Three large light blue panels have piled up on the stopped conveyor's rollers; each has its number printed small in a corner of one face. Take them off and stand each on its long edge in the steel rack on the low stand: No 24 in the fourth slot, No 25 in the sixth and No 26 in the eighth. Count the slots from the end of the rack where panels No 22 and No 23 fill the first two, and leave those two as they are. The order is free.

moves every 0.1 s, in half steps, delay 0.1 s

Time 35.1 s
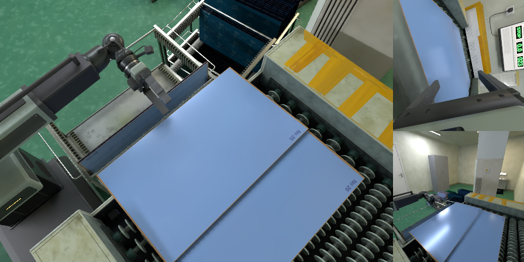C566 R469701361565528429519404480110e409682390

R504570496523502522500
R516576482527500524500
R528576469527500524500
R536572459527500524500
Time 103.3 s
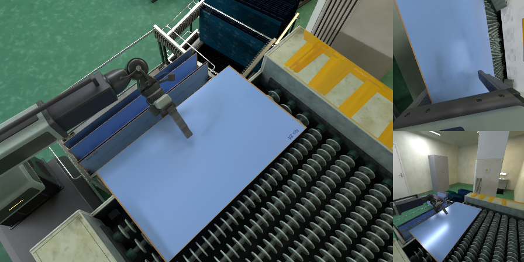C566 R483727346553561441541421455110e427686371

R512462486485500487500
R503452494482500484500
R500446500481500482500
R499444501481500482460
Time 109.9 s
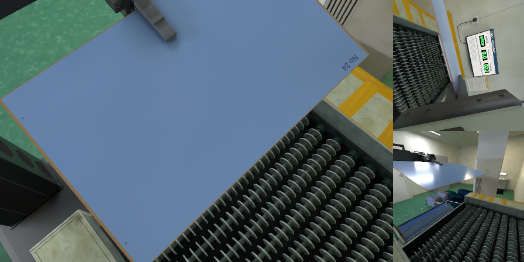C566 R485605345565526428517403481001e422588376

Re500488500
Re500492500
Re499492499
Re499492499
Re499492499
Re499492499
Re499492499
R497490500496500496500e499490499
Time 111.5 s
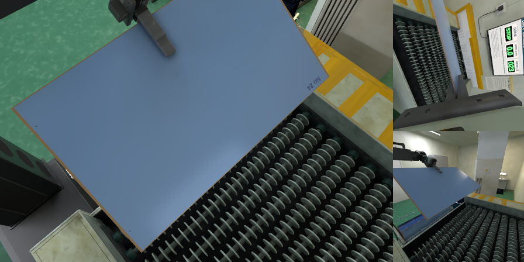C566 R482623348557553437536415461001e424587375

R476548527520500517500e506494492
R470546530519500518500e507494493
R469544534519500518500e507494493
R467540535519500518500e507496493
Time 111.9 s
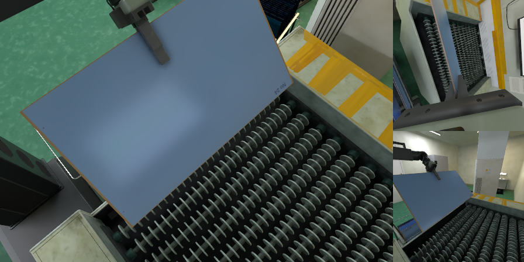C566 R476636354545574450550433445001e426586373

R466536537522500518500e508496490
R466532537522500518500
R467530535519500518500
R469526534520500519500
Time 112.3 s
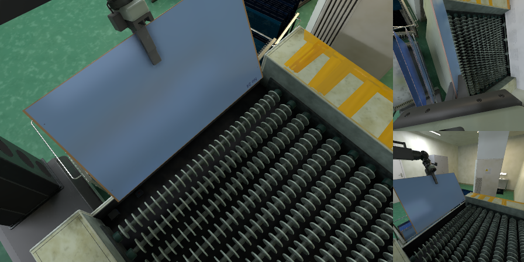C566 R469646363531589466560454434001e428586370

R472522534523500519500
R473516530522500518500
R472512528520500519500
R473508527519500518500
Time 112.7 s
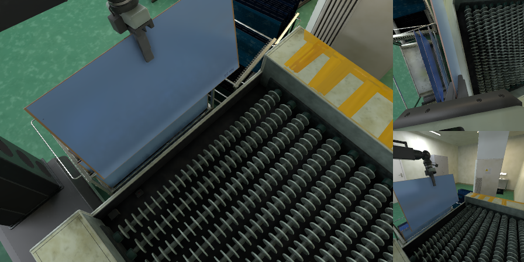C566 R463651370515598484566479428001e432586367

R476504524516500515500
R482502519512502510500
R488500511508500506500
R494498505506500503500
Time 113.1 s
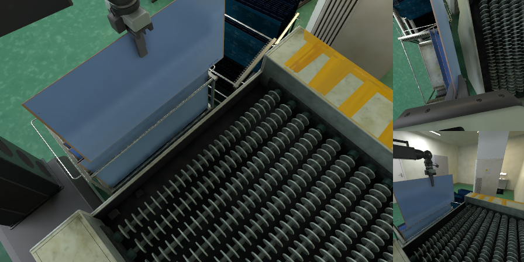C566 R458653375503600497567496426001e435585363

hold
hold
R500500500501500501500
hold
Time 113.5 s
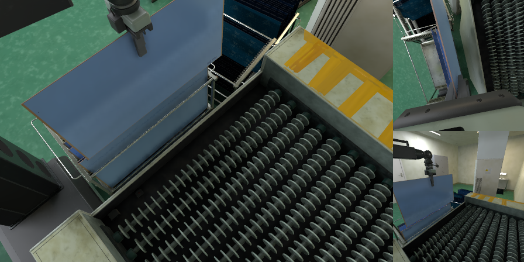C566 R458652376502600498567498426001e436585363

R500498497501500501500
hold
hold
R491498502500500500505
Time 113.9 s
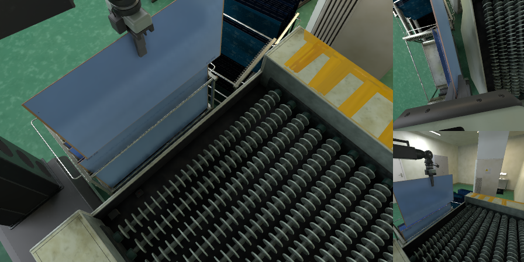C566 R458652375500600499567499426001e437585362

R480498505
R463498510
R451498512500498503500
R447498516498498504500
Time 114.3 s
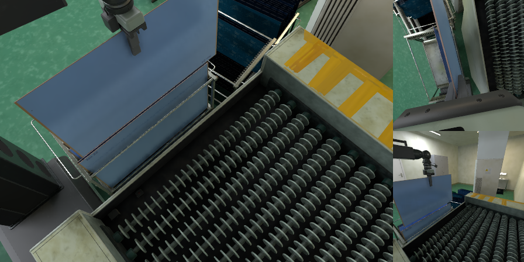C566 R452652377500600499567499426002e433585363

R452500519497500506500
R466500523
R479498522497500503500
R491498517
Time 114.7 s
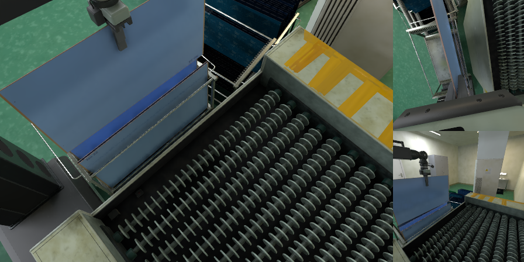C566 R444652381497600497567500426002e426585367

R497498511500500503500
hold
hold
hold
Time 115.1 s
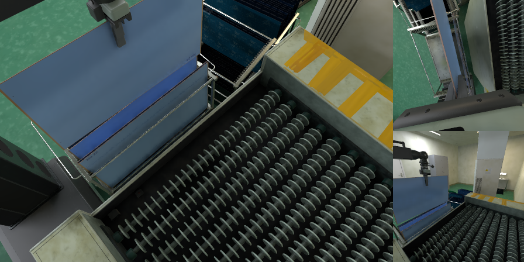C566 R443652383495600497568501426002e426585370

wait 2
R497500500
R497508500e500514503
R500520500e500526503
R501536499e500534503
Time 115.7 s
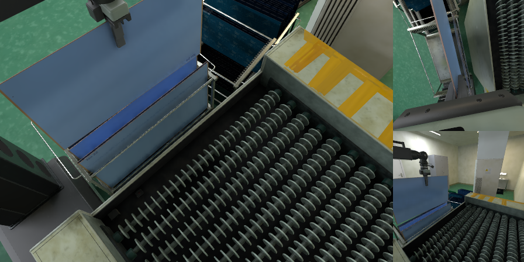C566 R443653384495600497568501426002e426586370

R500548500e499542501
R499552499e499544501
R499550499e499544501
R499550499e500544503
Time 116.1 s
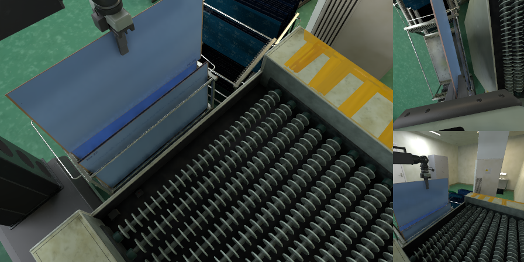C566 R443662384496600497568501426002e426595370

R500552500e500542503
R500550500e500542503
R500550500e500542503
R499548499e500544503
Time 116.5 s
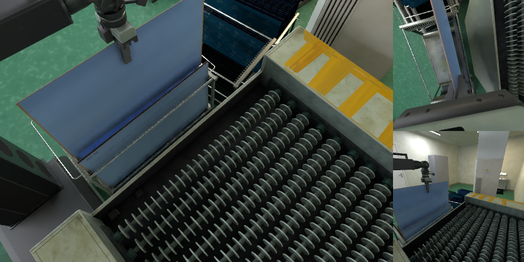C566 R443672384496600497568501426002e426605370

R499538499e500542503
R499524499e501530504
R500506500e500512503
Re500504503
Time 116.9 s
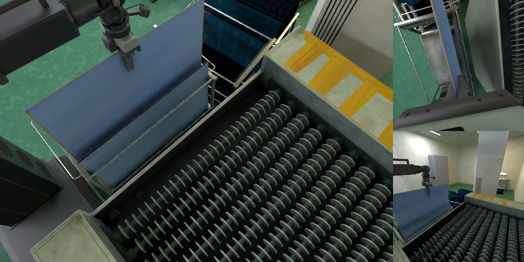C566 R443680383495600496568501426002e426613370

hold
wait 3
R499500499e500506503
R499502499e500508503
R500504500e500510503
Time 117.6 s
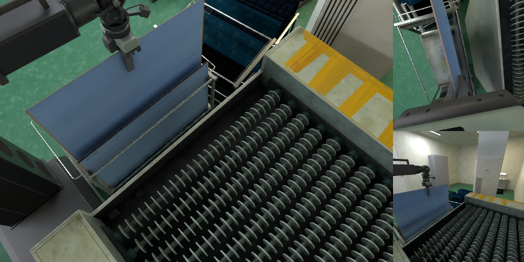C566 R443680383495600497568501426002e426613370

R500504500e503510503
R500506500e500512503
R499506499e500512503
R499508499e500512503
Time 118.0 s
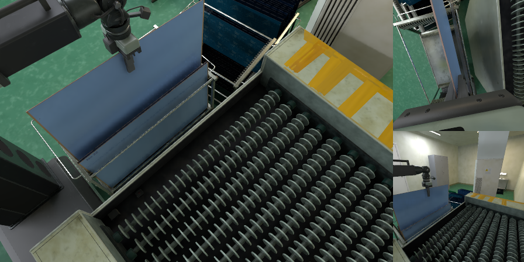C566 R443682384495600497568501426002e426614371

R500508500e500514503
R500508500e501514501
R500508500e500514503
R499508499e500514503
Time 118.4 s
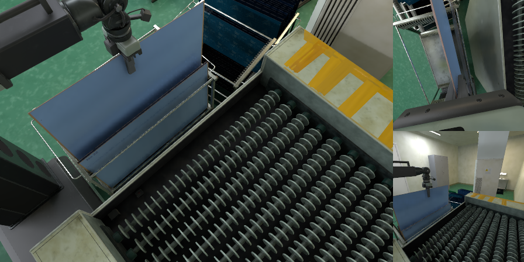C566 R443684384495600497568501426002e426616371

R499508499e500514503
R499508499e500514503
R500506500e501512501
R500506500e501512501
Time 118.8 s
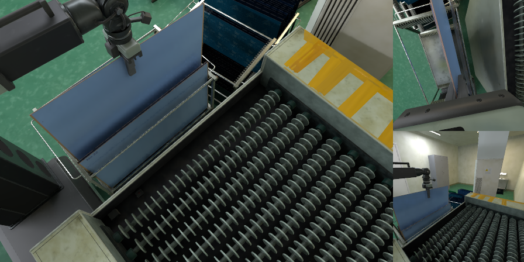C566 R443686384495600497568501426002e426619370

R500506500e500510503
R499504499e499510501
R499502499e499508501
Re500506503
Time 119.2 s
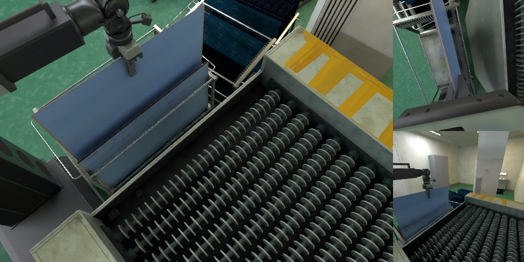C566 R443687384495600497568501426002e426620370

R500500500
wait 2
R503500503
R504500504
R501500501502500496500
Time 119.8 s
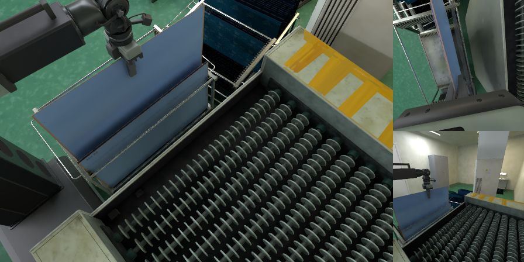C566 R443687384495600497568501426002e426620371

R497500497
R496498496504500496500
R495500494506500495500
R489500491
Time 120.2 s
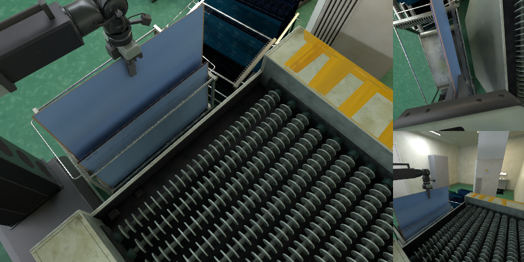C566 R443687384497600497568500426002e425620370

R488500490504500496500
R492498491
R496498496
hold
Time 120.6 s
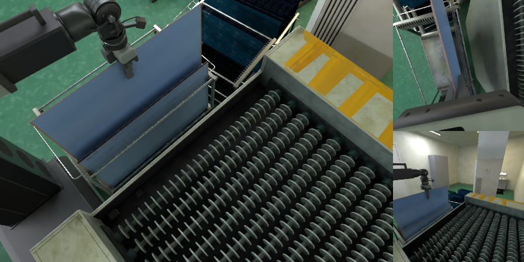C566 R441687382499600500568501426001e421620366

hold
hold
hold
R500502500e500508500
R499508499e500514500
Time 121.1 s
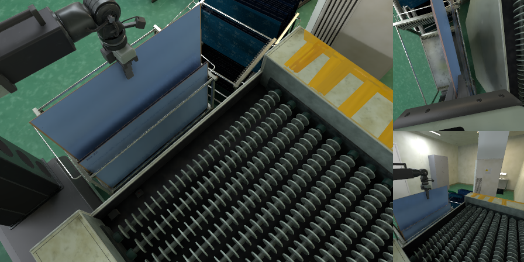C566 R441687382499600500568501426002e421620366

R499516499e500522500
R500526500e500530500
R500534500e500536500
R500542500e500540500
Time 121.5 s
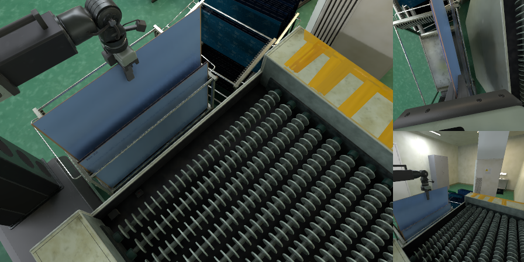C566 R441691382499600500568501426002e421624366

R499550499e499542501
R499552499e499544501
R500552500e500544500
R500552500e500542500
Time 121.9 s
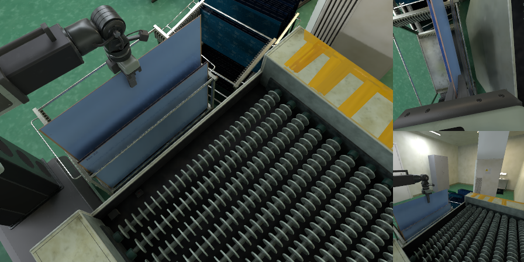C566 R441701382499600500568500426002e421633366

R500550500e500544500
R499552499e499542501
R499552499e499544501
R500552500e499542501
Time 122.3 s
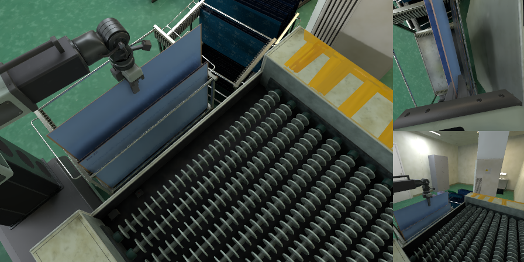C566 R441711382499600500568500426002e421643366

R500552500e500544500
R500552500e500542500
R499550499e499542501
R499552499e499544501
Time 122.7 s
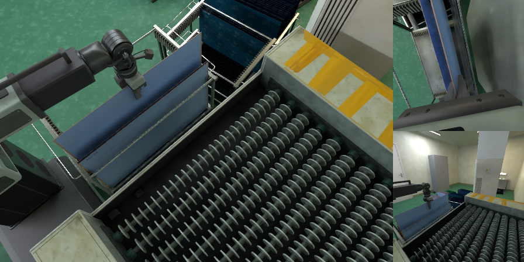C566 R441720382499600500568501426002e421653366

R500550500e499544501
R500552500e501544501
R500550500e500544500
R500550500e500544500
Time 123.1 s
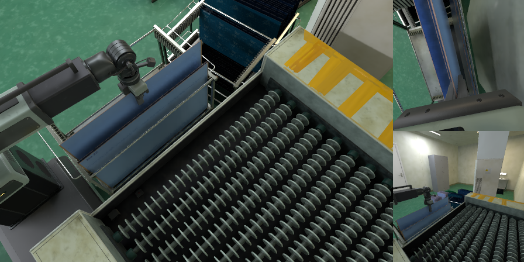C566 R441731382499600500568501426002e421663366

R500550500e499542501
R499550499e499544501
R499552499e499544501
R500550500e500544500
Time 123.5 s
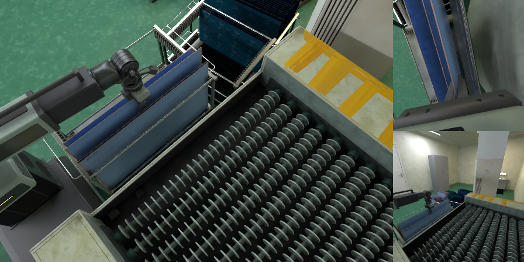C566 R441741382499600500568500426002e421673366

R500548500e500544500
R500542500e500544500
R499532499e499536501
R499518499e499524501
